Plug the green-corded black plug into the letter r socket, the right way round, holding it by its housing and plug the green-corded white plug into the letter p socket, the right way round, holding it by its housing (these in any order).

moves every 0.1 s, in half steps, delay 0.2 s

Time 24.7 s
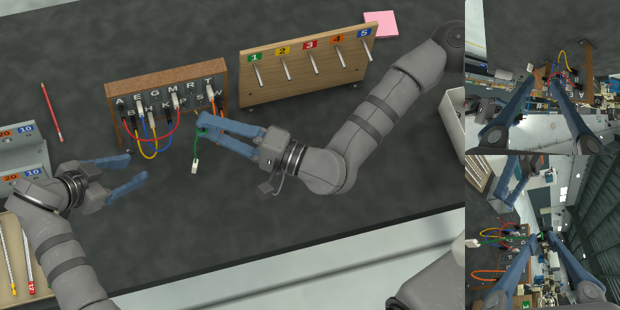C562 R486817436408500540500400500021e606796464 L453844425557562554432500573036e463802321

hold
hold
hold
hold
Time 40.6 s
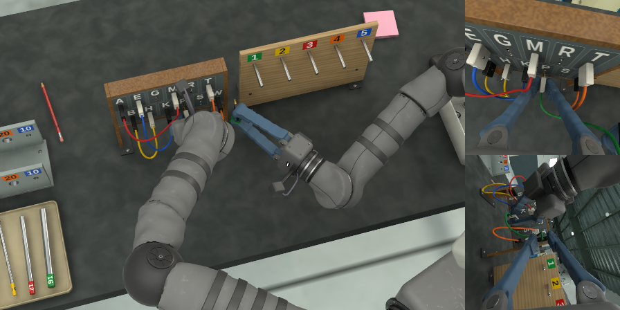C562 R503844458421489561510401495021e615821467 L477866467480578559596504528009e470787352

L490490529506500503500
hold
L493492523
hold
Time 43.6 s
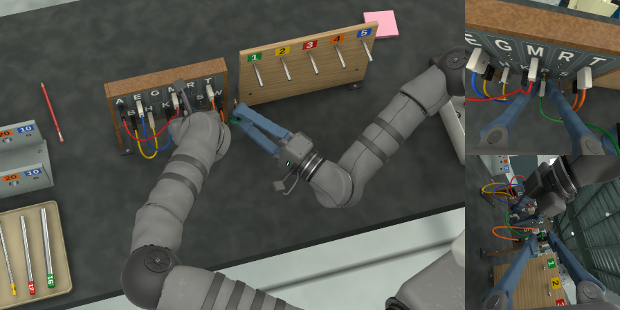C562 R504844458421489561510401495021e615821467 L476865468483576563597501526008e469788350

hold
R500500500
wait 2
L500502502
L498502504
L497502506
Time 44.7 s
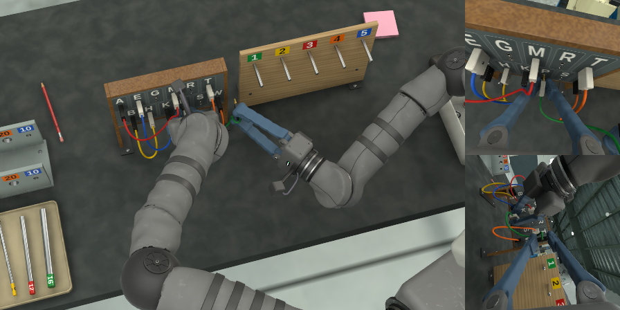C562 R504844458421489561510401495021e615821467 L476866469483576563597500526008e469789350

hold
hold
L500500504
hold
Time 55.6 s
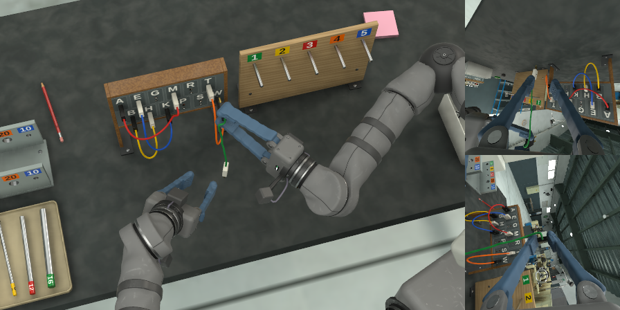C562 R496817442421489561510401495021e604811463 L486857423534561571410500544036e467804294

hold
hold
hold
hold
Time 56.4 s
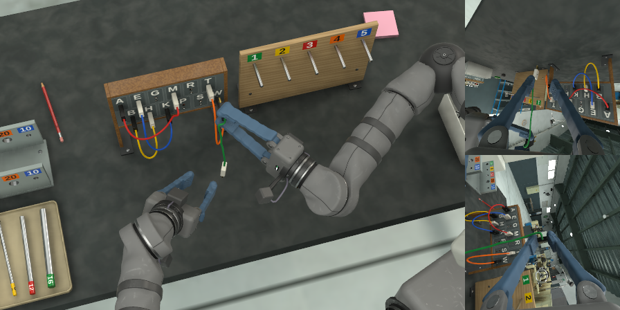C562 R496817442421489561510401495021e604811463 L486857423534561571410500544036e467804294

hold
hold
hold
L517516512498486502500
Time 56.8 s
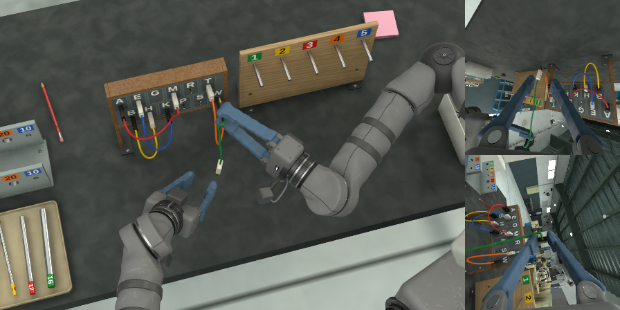C562 R496817442421489561510401495021e604811463 L486857423534561571410500544036e467804294

L534530522498472502500
L546536534498466500500e493494527
L546530538500468500500
L535520542502478498500
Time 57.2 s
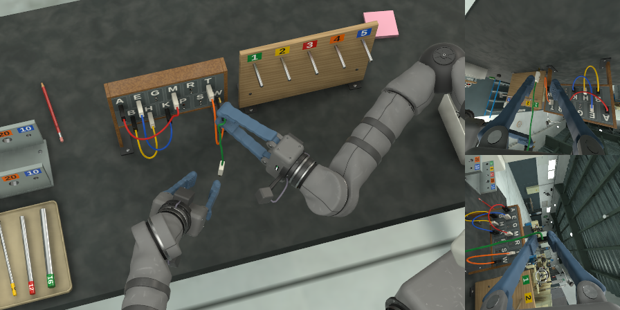C562 R496817442421489561510401495021e604811463 L490861426524563574405500532036e466804296

L527516544
L519512545
L515510546
L513508546500498500500
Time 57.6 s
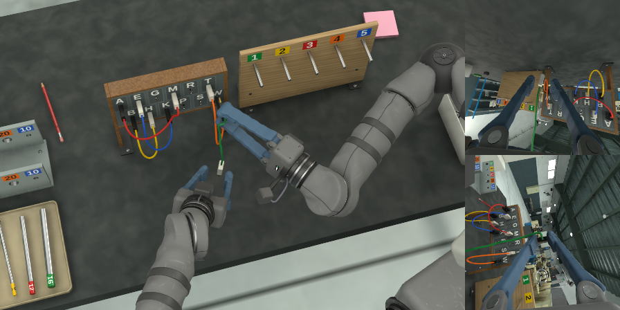C562 R496817442421489561510401495021e604811463 L494864432520562576403500525036e465804303

L511508544
L506506531
L504504519
hold
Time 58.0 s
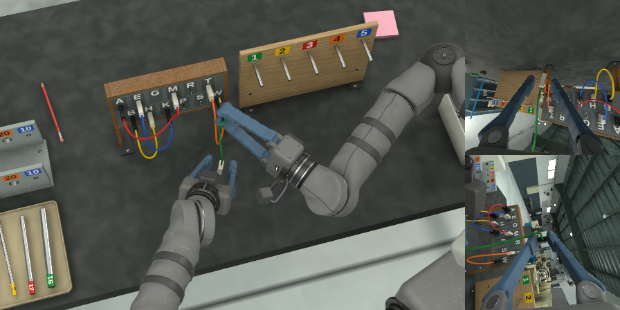C562 R496817442421489561510401495021e604811463 L496865439519562576403500524036e464805311

L500502502500500500464
hold
hold
hold
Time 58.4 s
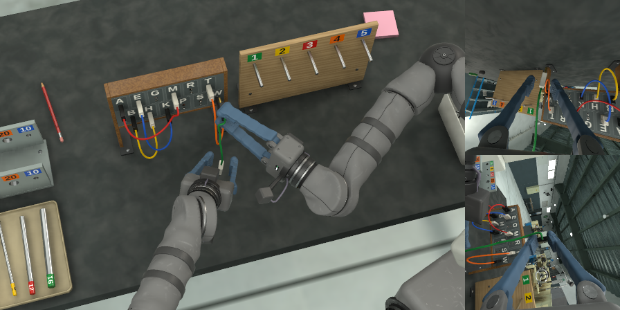C562 R496817442421489561510401495021e604811463 L496865440519562576403500524035e464805312

hold
hold
hold
hold
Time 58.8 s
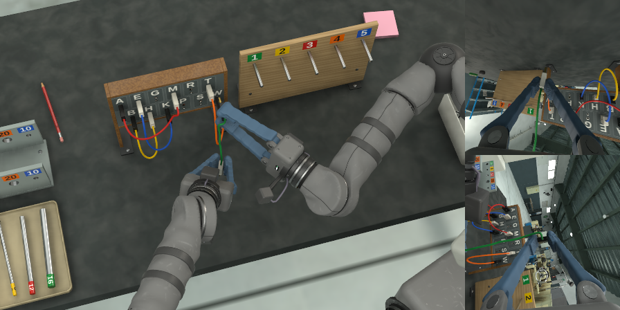C562 R496817442421489561510401495021e604811463 L496865440519562576403500524009e464805312

R515508506 L496500502498514516500
R529516511502498500500 L491500505496530532500
R540524517 L489500507495542544500
R544526519502496500500 L489500507494548550500e498462536
R544528519 L487500507494550552500
R542526519 L487500507494550552500
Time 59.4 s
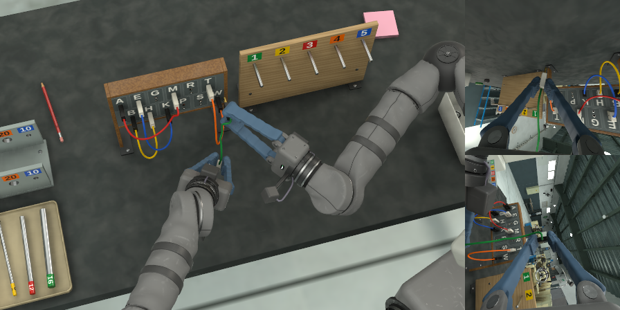C562 R501820444421488560510401494021e608812465 L495866441520567571411483541009e463802315

R536526516502498498500 L487500507494550552500
R530524516 L485500506494550552500
R524524515 L485500506494550552500
R518524516 L485500506492550551500
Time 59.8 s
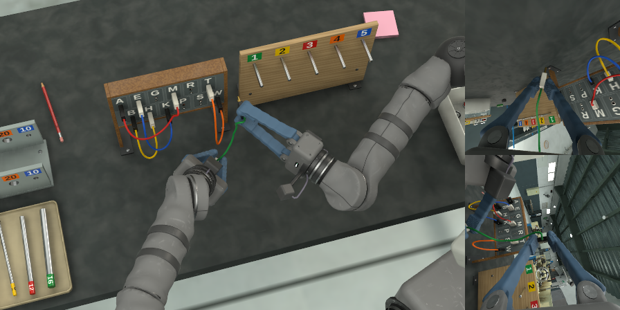C562 R507824447420488559510401493021e614813469 L492865442519575564433462564009e463796321

R512524514 L485500508492550551500
R507524513 L485500508494550554500
R502522514 L485500508494550554500
R501522512 L483500508494548552500e509460539
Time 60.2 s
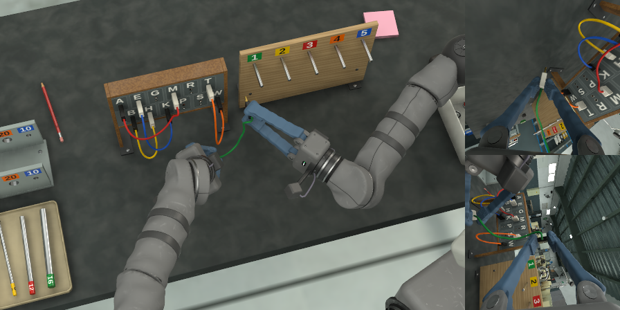C562 R509828449420488558509401493021e617814470 L490866443513581557465450580009e464792327

R501522512 L483500508494548552500
R499522512 L483500506494548552500
R499522512 L485498508494550552500
R499522512 L485498508494550552500
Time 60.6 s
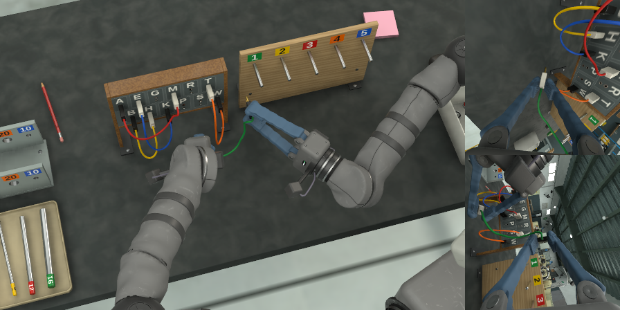C562 R510831451420488558509401493021e618815470 L488866444505585552497448585009e465786332

R499522512 L485498508492550551500
R499522512 L483498508494548552500
R499522512 L485498508494548552500
R499522512500498500500 L483500508494548554500
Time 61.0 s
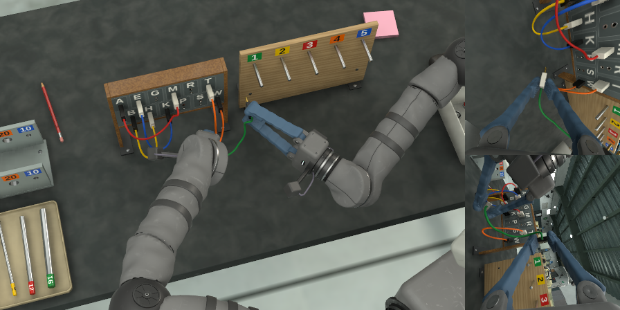C562 R509834453420488558510401493021e618816470 L485865445494587549539457581009e467781337

R499522512 L485498510494550554500e509486525
R499522512 L484498514494550552500
R499522512 L483500520494548552500
R498522514 L482502530494548552500e512494536
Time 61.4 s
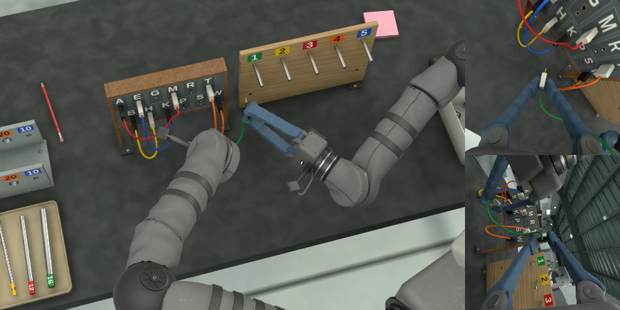C562 R509837454419488558510401493021e619817470 L483865446484585549566472570009e469778341

R498522514 L483504542494548552500e511504542
R499522512 L482506552494546550500
R499522512 L483506556495540542500
R501522512 L485502555496532534500
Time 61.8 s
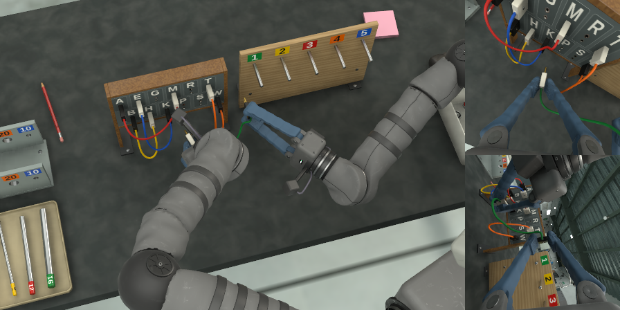C562 R509841457419488558510401493021e620818470 L480866451474581552586495550009e471777347

R501522512 L486502547497522522500
R499520512 L489500539
R499514508 L493500525
L496500516502502502500
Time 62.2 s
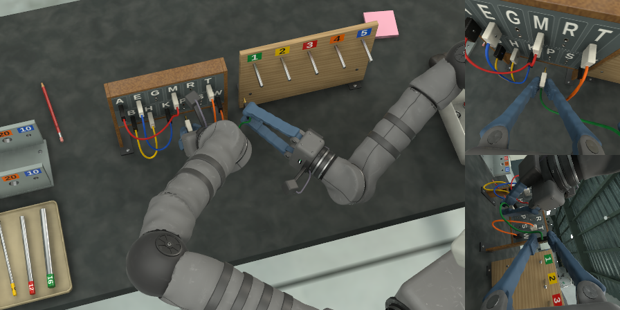C562 R509844458419488558510401493021e620819470 L478866459469578555593512535009e473777354

hold
R500502500
hold
hold
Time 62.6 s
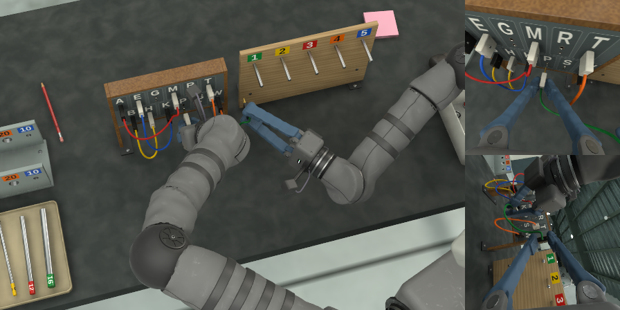C562 R509846459419488558510401493021e620819470 L477867462469577556593513533009e474778355

hold
L500498502
L499498506500498500500
L499498510
L499498510
L499500510
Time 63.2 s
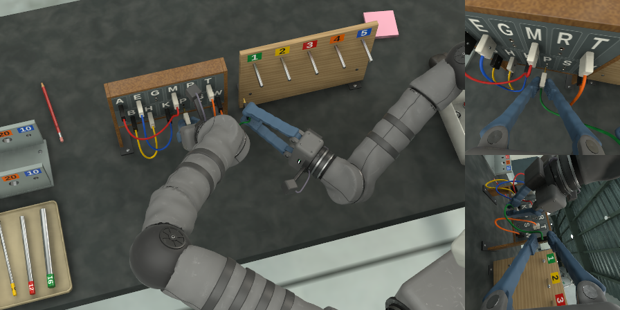C562 R509846459419488558510401493021e620819470 L477866463469577556593513534009e474778356

L499500508
L499500508
L497500508
L497500508
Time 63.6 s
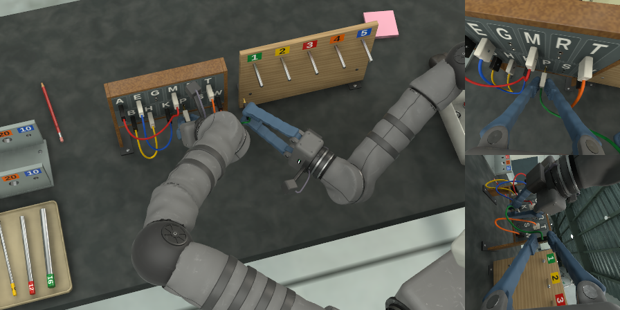C562 R509846459419488558510401493021e620819470 L477866464469577556593513534009e475778357

L497500508
L495500507
hold
hold
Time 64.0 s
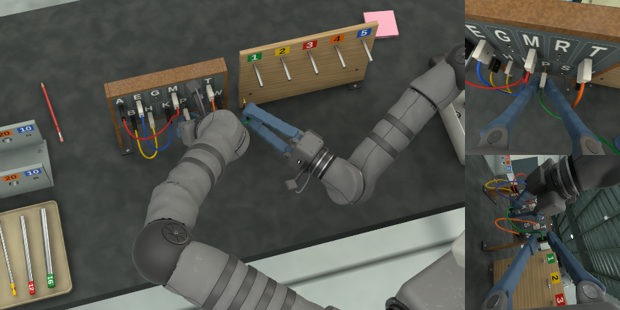C562 R509846459419488558510401493021e620819470 L477866465469577556593513534009e475778357

hold
hold
hold
L498500504
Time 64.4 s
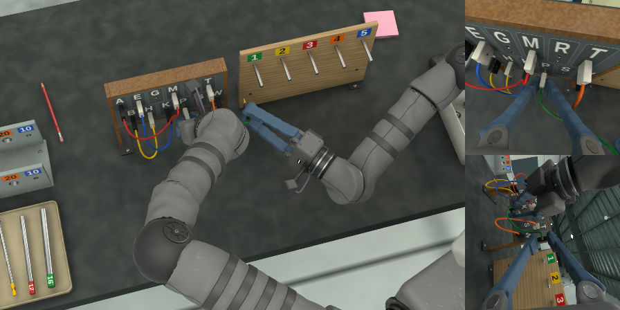C562 R509846459419488558510401493021e620819470 L477866465469577556593513534009e475778358

L497498508
L497498512
L496498514
L496498514502502502500
L494498513
L494496515
